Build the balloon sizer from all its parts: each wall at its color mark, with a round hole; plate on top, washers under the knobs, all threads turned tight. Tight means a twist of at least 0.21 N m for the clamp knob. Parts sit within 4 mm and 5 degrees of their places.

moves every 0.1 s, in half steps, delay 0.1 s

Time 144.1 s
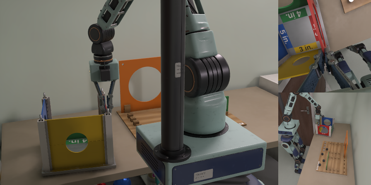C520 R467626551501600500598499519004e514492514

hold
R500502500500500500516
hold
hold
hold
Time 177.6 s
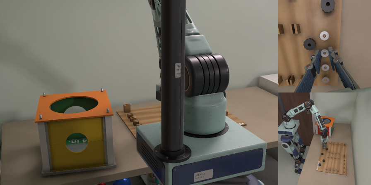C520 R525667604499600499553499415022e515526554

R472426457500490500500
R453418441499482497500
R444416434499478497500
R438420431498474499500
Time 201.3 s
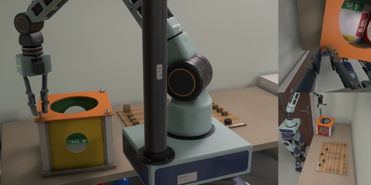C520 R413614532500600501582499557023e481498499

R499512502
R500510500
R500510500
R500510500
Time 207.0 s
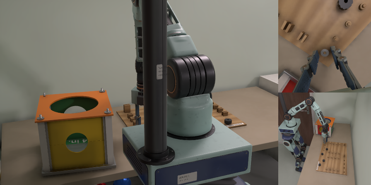C520 R501667596500600499594500467038e502523548

hold
hold
hold
hold
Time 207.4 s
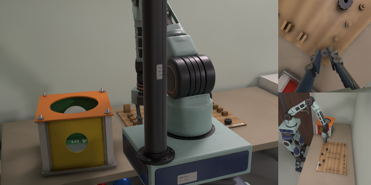C520 R501667596500600499594500467023e502523548

hold
hold
R498474499
R496444498
R490414497500504500500
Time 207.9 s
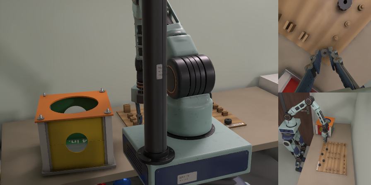C520 R500663596499600500594500467022e502521547

R483398498500508500500
R470390498498510499500
R458394495498510499500e477454439
R446398496498512499500
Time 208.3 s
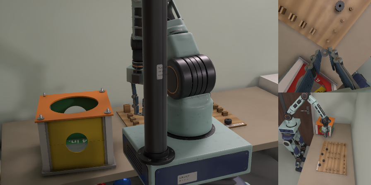C520 R496641595499600500592501461023e501509536

R436404495498514499500
R427412495498516499500
R418418495498516499500
R410428493498516499500
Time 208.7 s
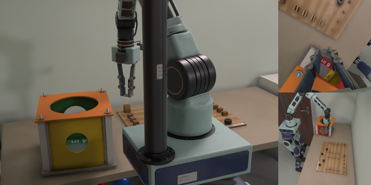C520 R481621594499600500587501452023e496502524

R403438494498516499500
R396450493500516500500
R393462491500516500500
R388474491499516502500
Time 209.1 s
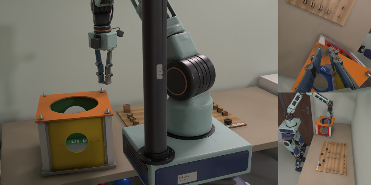C520 R459608593500600500581500441023e490501518

R386482492499516502500
R386494492500516500500
R386502492500516500500
R386512492499516502500
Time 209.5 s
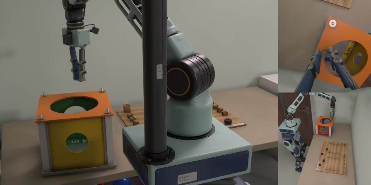C520 R435605591501600499573499432023e479508519

R390518492499516502500
R405522493501514503500
R422522495501512503500
R445516497501508503500
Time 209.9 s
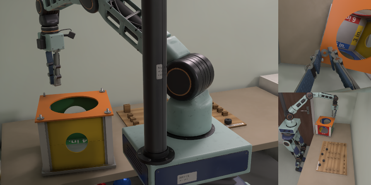C520 R412609590501600499565499424023e467522522

R467510499499504502500
R485504499499502502500
hold
hold
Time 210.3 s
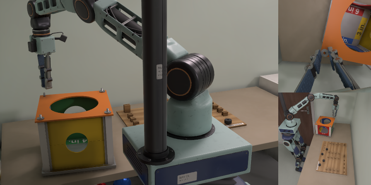C520 R406611589500600499563499422022e463529524

hold
hold
R493508492
R487516487501500498500
R488520487
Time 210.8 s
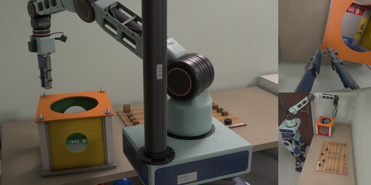C520 R405611589500600499563499422022e463529524

R495516493
R499508497
hold
hold
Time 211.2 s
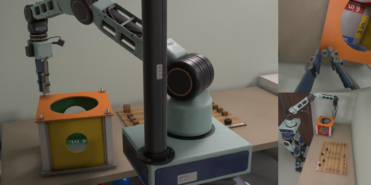C520 R404615587501600499563499422022e462530523

R500502500
R500506500
R500510500
R500512500
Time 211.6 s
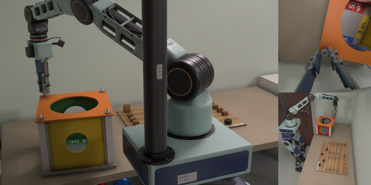C520 R404615587500600499563499422023e462530523

R500512500
R500512500
R500512500
R500512500
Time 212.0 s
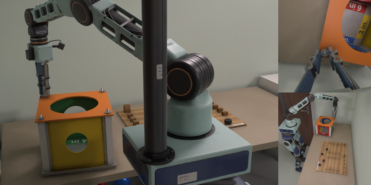C520 R404618587500600499563499422022e461531523

R500510500
hold
hold
R500504500500500500511
hold
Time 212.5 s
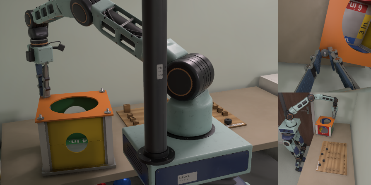C520 R404619587500600499563499422022e461531523

hold
hold
hold
hold
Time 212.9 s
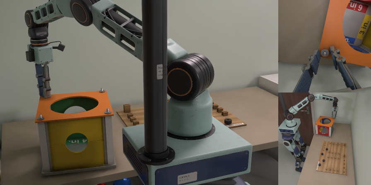C520 R404619587500600500563500422033e461531523

R502480501
R506456501
R532434507500496500500
R564430514500490500500
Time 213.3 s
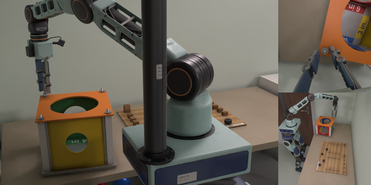C520 R405613587500600499563499422034e462530523

R591438523500484500500
R608456525500480500500
R616476527500474500500
R620490529501470498516e552452495
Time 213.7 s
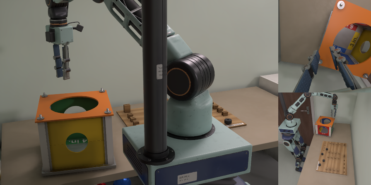C520 R425601592500600500572500431034e473515521

R620506529501470498500
R618518528501470498500
R616528527501468498500
R615536529501466498500
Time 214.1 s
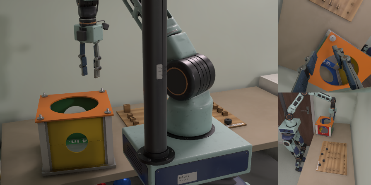C520 R452603598500600500586500450050e485506521

R614544528501466498500
R609548528501466498500
R608554525501464498500
R604560525500464500500
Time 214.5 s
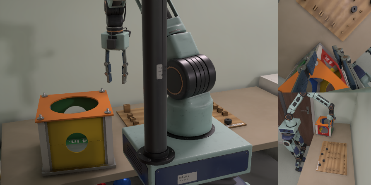C520 R476613604500600500596500474050e495504526

R604566525500464500500
R602568524501464498500
R598570522501464498500
R596574523502464501500
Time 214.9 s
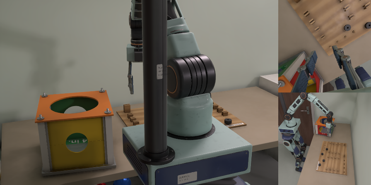C520 R498627608500600500600500501050e504507535

R596578523502464501500
R591576523501464498500
R581570521501468498500
R565560517502474501500
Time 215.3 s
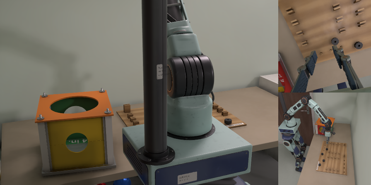C520 R519644613500600499596500528050e515515546

R547542510503482499500
R529526505503488499500
R512512504
hold
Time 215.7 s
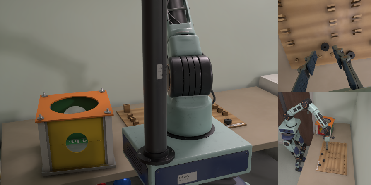C520 R528653615500600500592500540050e522521551

R499498502500500500500
R500498500
hold
R498504499
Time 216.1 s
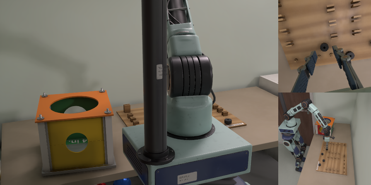C520 R528653615500600500592500540050e523521552

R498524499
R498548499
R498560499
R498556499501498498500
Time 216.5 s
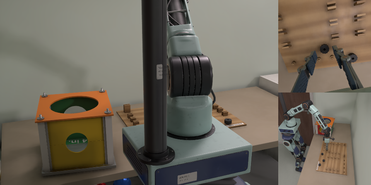C520 R528660615500600500592500540050e523525554

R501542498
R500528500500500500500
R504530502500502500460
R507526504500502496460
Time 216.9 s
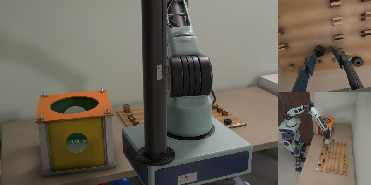C520 R526665614498600500591502541051e523529556

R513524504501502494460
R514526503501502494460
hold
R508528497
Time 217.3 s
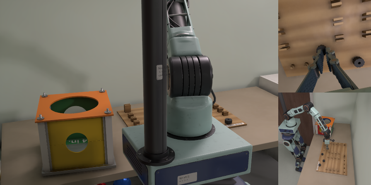C520 R527665615499600500591501540001e524530557

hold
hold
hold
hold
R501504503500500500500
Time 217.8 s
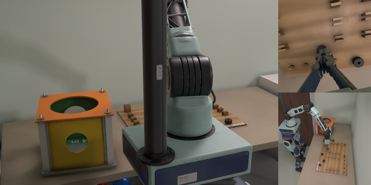C520 R527665615500600501591500540000e523530557

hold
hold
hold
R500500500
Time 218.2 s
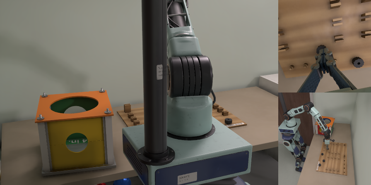C520 R527665616499600501591500540000e523529556

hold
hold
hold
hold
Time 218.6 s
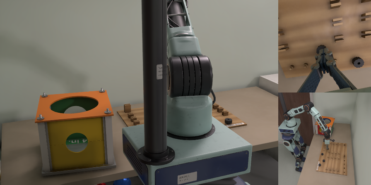C520 R527665616500600501591500540000e523529556

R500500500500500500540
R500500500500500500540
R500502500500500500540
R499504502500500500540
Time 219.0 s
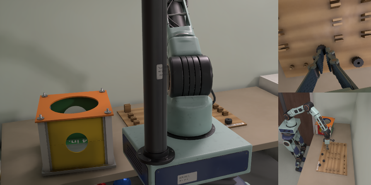C520 R527664616500600501591500540016e523529556

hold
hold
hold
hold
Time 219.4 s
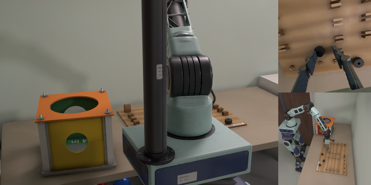C520 R527665616499600500591500540050e523529556

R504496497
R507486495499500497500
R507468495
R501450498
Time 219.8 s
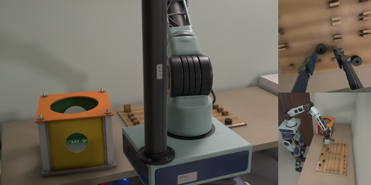C520 R528663615500600500591499540050e522528556

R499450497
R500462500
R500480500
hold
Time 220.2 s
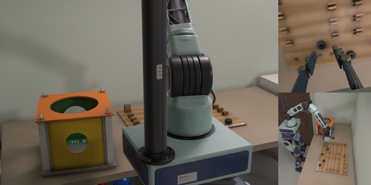C520 R528654615500600500591499540050e522522552

hold
hold
R493522505
R485546508
R483558507
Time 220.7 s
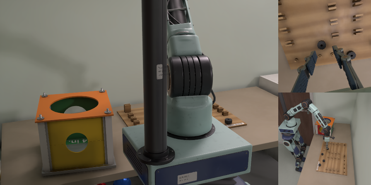C520 R527655615501600500591499540050e522523552

R488554505
R496542504
R499530502
R500514500
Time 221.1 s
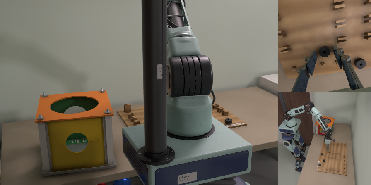C520 R525666616501600500591499541050e521531557

R500504500
hold
R500500500500500500460
R500500500500500500460
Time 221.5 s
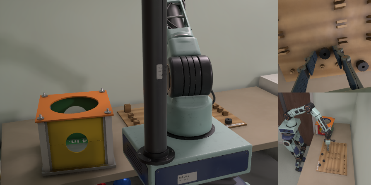C520 R525668617501600500591499541050e521532558

R500500500500500500460
R500500500500500500460
R500500500500500500468
hold
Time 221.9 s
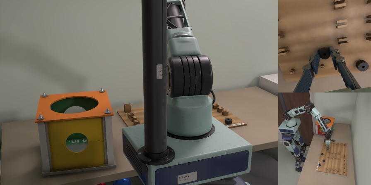C520 R525668616501600500591499541031e521532558

hold
hold
R498472499500498500500
R491440496500492500500
R475410492500478500500
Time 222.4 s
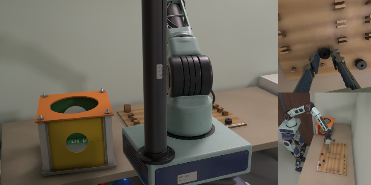C520 R524664617500600500591499542031e521531557

R458398486500462500500
R444396483500448500500
R434404480498440499500
R430414479498436499500
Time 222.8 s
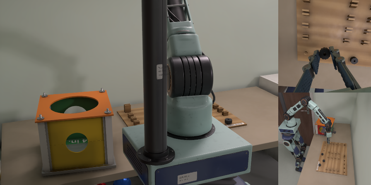C520 R514642613500600501573499568031e519516547

R429424480498436499500
R429430480498436499500
R428436479500436500500
R426444479500436500500
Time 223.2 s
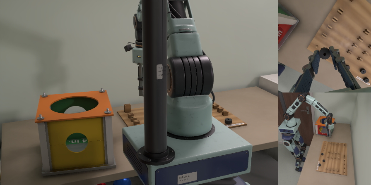C520 R499626609500600500533499594031e517507539

R424450478500436500500
R424454478500436500500
R422456477500436500500
R422462477500438500500
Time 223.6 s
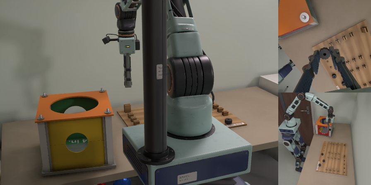C520 R482615604500600501485499599031e515503534

R418466477500436500500
R416472476500436500500
R418478477500436500500
R419482475500436500500
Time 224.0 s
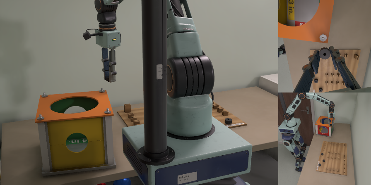C520 R464608599500600501440500580031e511503532

R418486477500436500500
R416490476500436500500
R416492476500436500500
R418496477502438501500
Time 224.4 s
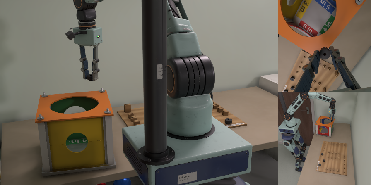C520 R446605594500600500409500542031e505506534

R418500477501438503500
R416504476499436502500
R416508476500436500500
R418512477502436501500
